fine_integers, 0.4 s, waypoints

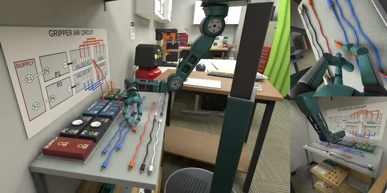R 326 343 905, -37 47 -80, 66 -47 -58, 27, tips 0 29 106, 16 9 152, -15 9 153. Base. Camera -162 966 1350, 52 -78 -36, -83 -56 0
32589,34274,90515,-22571,-10885,1782,2707,0,2949,10632,1588,917,15211,-1530,884,15277,0,0,0

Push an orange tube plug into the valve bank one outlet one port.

32396,34877,88079,-22703,-10930,1629,2734,0,2948,10612,1587,953,15144,-1539,846,15280,0,0,1
